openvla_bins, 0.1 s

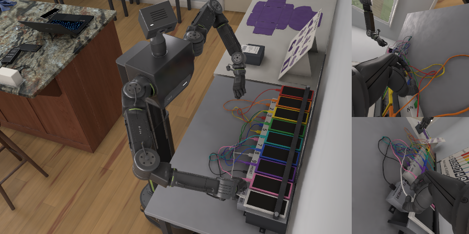R 252 316 1410, 30 72 63, 41 -69 60, 9, tips 14 23 89, 15 53 90, 5 37 61, -8 34 54, -18 33 49. L 348 -110 1819, 42 76 50, 45 -65 61, 13, tips 14 -22 90, 14 -58 92, 6 -37 63, -9 -34 56, -18 -33 50. Base. Camera 1370, -11 -69 -71

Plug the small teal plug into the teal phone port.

130 130 130 128 128 127 37 128 128 128 128 129 128 128 128 129 128 128 128 128 128 128 128 128 128 128 128 128 41 128 128 128 128 128 128 128 128 128 128 128 128 128 128 128 128 128 128
